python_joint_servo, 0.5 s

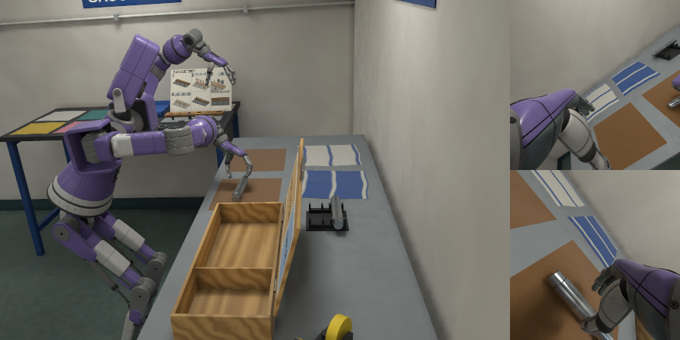R joints 127 13 -98 101 -124 94 -100, 537 13 930, 2 -29 -96, 100 5 0, 50, tips 15 14 125, 21 79 125, 4 79 125, -12 80 121. L joints 33 116 35 101 110 -84 25, 429 355 1235, 0 0 -100, -100 0 0, 96, tips 15 12 123, 21 -106 124, 4 -106 125, -13 -107 122. Torso joints 366. Base. Camera 832 -1696 1628, -12 92 -37, 99 11 -6
right.servo_j([2.221, 0.225, -1.718, 1.759, -2.163, 1.635, -1.741])
right.gripper.move(0.050)
right.move_thumb(0.015, 0.014, 0.125)
right.move_index(0.021, 0.079, 0.125)
right.move_middle(0.004, 0.079, 0.125)
right.move_ring(-0.012, 0.080, 0.121)
left.servo_j([0.579, 2.026, 0.618, 1.760, 1.928, -1.465, 0.436])
left.gripper.move(0.096)
left.move_thumb(0.015, 0.012, 0.123)
left.move_index(0.021, -0.106, 0.124)
left.move_middle(0.004, -0.106, 0.125)
left.move_ring(-0.013, -0.107, 0.122)
torso.move(0.366)
base.move(0.000, 0.000, 0.000)

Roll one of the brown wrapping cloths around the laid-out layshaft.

right.servo_j([2.223, 0.474, -1.663, 2.024, -2.150, 1.612, -1.643])
right.move_middle(0.004, 0.080, 0.125)
right.move_ring(-0.012, 0.079, 0.122)
